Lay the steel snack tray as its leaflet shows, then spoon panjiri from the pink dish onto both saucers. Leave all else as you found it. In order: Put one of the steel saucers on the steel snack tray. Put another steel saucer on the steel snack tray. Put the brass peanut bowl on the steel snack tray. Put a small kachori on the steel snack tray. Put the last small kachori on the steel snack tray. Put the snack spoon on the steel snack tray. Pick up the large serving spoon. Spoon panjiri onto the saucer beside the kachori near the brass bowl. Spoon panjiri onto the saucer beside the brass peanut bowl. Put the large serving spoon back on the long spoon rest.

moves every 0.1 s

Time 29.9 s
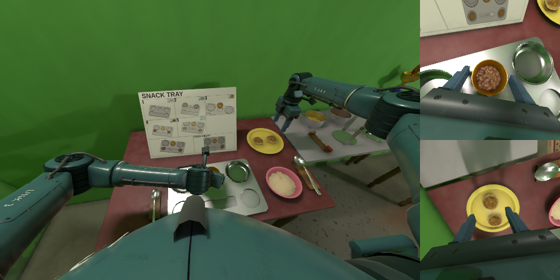C546 R583612380500600500515500401066e596541307 L503630325520582554594499467087e417573293

R489507498 L500488499
R478514496 L497476499500500500460e497486506
R468521494 L486473496498498501460
R463523494 L473477493495496502460
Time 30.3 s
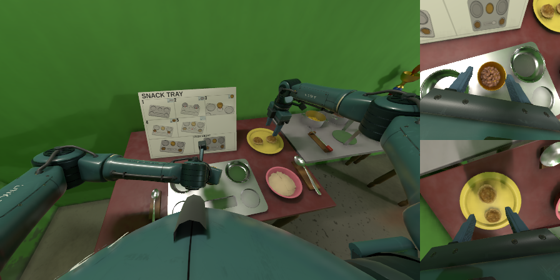C546 R572618378500600500515500401066e594543308 L498621323518583553595500468068e414569294

R466521494 L461483489493494502460
R474516495 L453489487491492502460
R486509497 L450492487490491502467e462485483
L449494488490492502500e462482480
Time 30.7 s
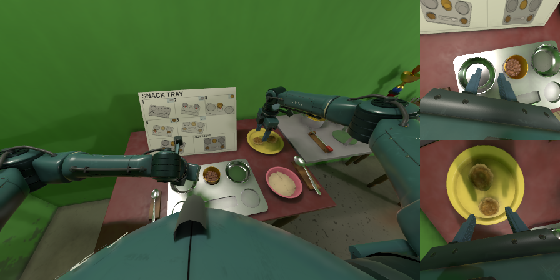C546 R563624376500600500515500401066e591546309 L478616318510590543598499479032e400563289

L448496488490492502500
R500499500 L448498488490491502500
L448498489490491501500
L449498489490492501500
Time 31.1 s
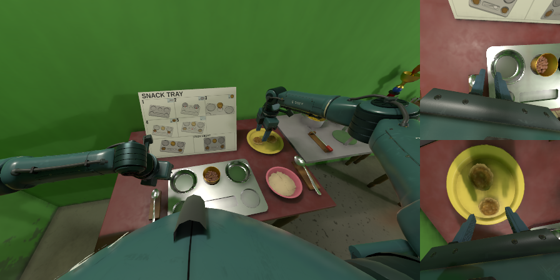C546 R563624376500600500515500401066e591546309 L458615314504595532600499491022e383557276

L449498488490492501500
L449498486489492501500e474481464
L450497485489492501500
L451497484490492500500
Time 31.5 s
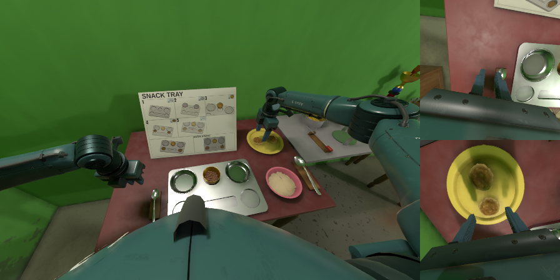C546 R563624376500600500515501401066e591546309 L434614307500599515600499504022e372549260

L452496482491492500500
L453496480490492500500
L460496482491493500500
L469496485494494500500
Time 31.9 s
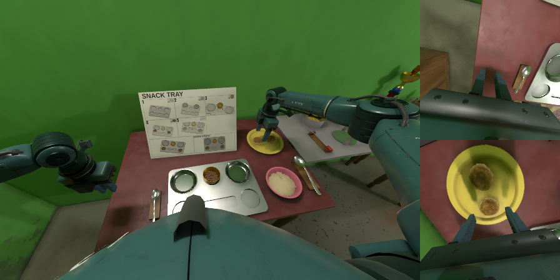C546 R563624376500600500515500401066e591546309 L416612299500600502599499515022e366544244

L483498491497497500500
hold
L499500500499500500500
hold
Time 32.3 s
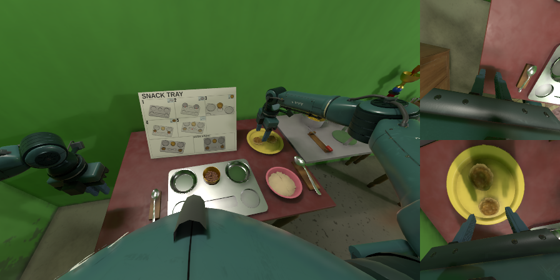C546 R563624376500600500515500401066e591546309 L413611298501600500599499517022e365543240

hold
R498511501499499499500
R497522503499499498500
R498525502
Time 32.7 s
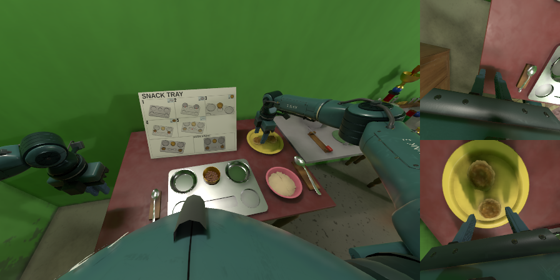C546 R562630377501600499516499401066e588549310 L413611298501600500599499517022e365543240

R500522501500499499497
R500515500 L501500500
R500508500500500500497
R500503501
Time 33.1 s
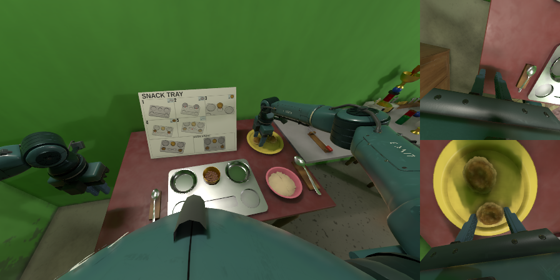C546 R562636377502600499516499401060e585553311 L413611298500600500599500517022e365543240

R499501500500500500497
hold
R500500500500500500497
hold
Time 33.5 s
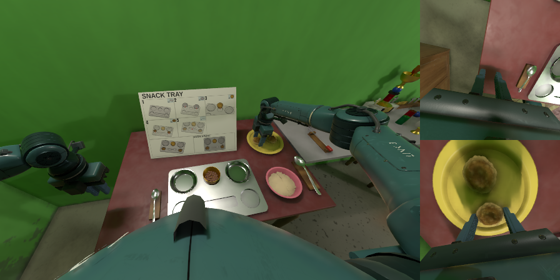C546 R562636377502600499516499401056e584553311 L413611298501600500599499517022e365543240

hold
hold
R500500500500500500497
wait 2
R499487499
R496474496500500500497
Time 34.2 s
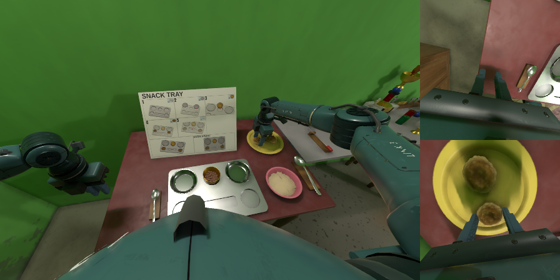C546 R562634376502600499516499401054e585552311 L413611298501600500599500517022e365543240

R488470488
R478477478
R469486469
R464494465500500500497
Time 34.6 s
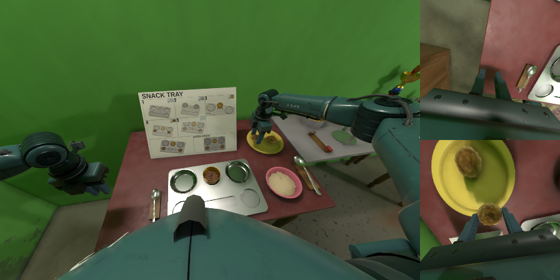C546 R555624370502600500516500401052e592545308 L413611298501600500599499517022e365543240

R462497463e505492498
R460498462e498493502
R461499461
R460499461
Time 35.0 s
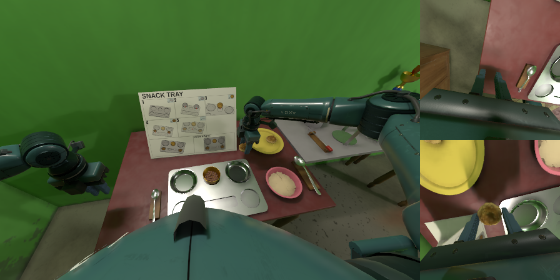C546 R539623354502600500516500401051e593542309 L413611298501600500599499517022e365543240

R460500461499500500500
R461500462499500500497
R460501462
R460501461
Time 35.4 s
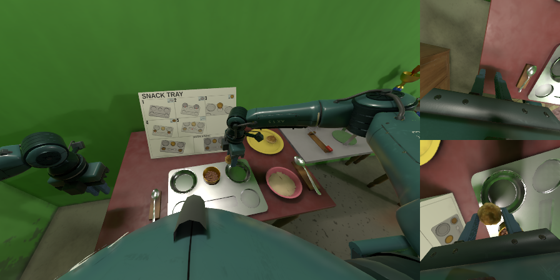C546 R519622335502600500516500401050e586543312 L413611298500600500599500517022e365543240

R460501461
R461501462e469501510
R461501462e467503509
R461502462e465507507
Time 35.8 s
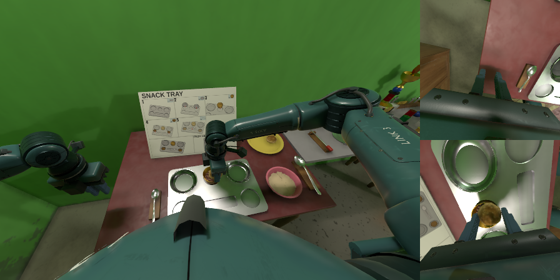C546 R505622320502600500516500401049e573544316 L413611298500600500599500517022e365543240

R461504463e461510505
R461506462e457511503
R461508462e457510501
R462508463e457511498
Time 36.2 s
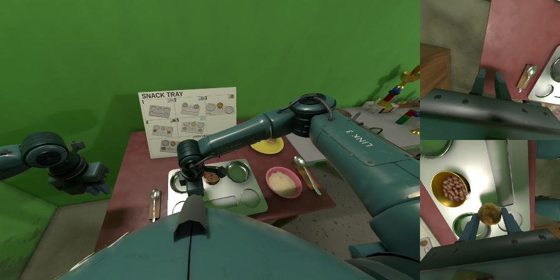C546 R485625301502600500516499401049e555548317 L413611298500600500599500517022e365543240

R467507468
R474506475
R486504486
R495501496500500500500
